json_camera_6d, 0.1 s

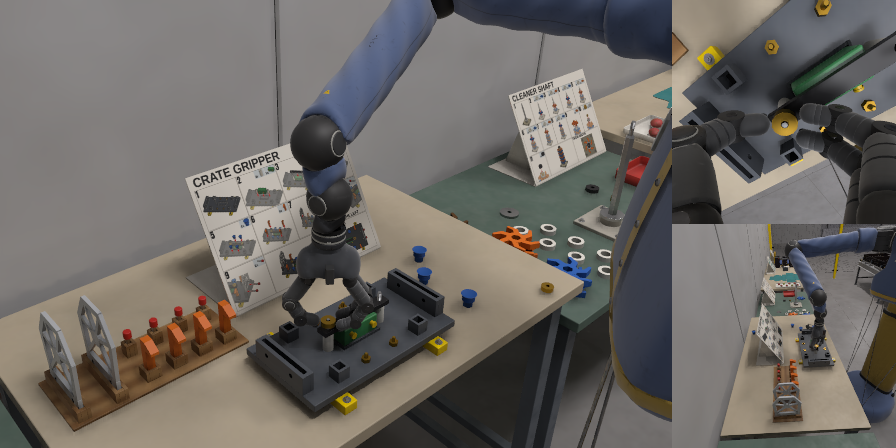R -15 183 1329, -2 86 51, 100 -2 6, 29, tips 0 -27 159, 15 25 160, -15 24 160. Base. Camera 919, 1 -86 -50
{"arm": {"position": [-0.015, 0.183, 1.329], "rotation": [-0.058, -0.506, 0.860, 0.998, -0.016, 0.058], "gripper": 0.029, "thumb": [0.000, -0.027, 0.159], "index": [0.015, 0.025, 0.160], "middle": [-0.015, 0.024, 0.160]}, "base": [0.000, 0.000, 0.000]}

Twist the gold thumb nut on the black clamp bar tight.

{"arm": {"position": [-0.015, 0.183, 1.329], "rotation": [-0.459, -0.455, 0.763, 0.888, -0.215, 0.406], "gripper": 0.029, "thumb": [0.000, -0.026, 0.158], "index": [0.015, 0.024, 0.160], "middle": [-0.015, 0.024, 0.160]}, "base": [0.000, 0.000, 0.000]}
